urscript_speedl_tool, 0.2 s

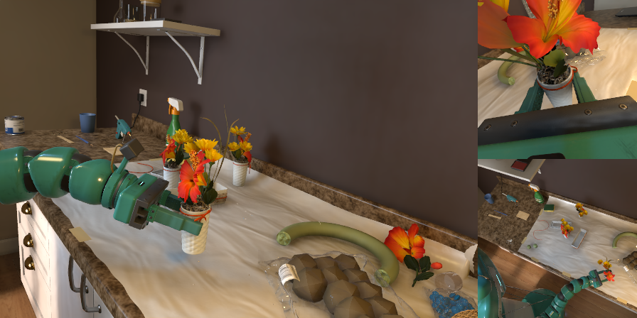R -45 253 558, 96 26 -9, -9 0 -100, 46. Camera 380, 2 25 97, 100 -9 0

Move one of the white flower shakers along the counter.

speedl(in_tool([-0.094, 0.000, 0.022, 0.00, 0.00, 0.00]), a=5)
rq_move(174)
